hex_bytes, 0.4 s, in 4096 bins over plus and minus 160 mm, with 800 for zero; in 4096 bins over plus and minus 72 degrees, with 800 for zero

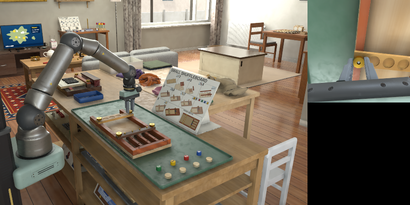R -134 615 1587, 0 100 0, -70 0 -72, 25. Base. Camera 693, 0 34 94, 100 0 0

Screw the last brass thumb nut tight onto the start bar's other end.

80480580480B7FED26FFF800800800
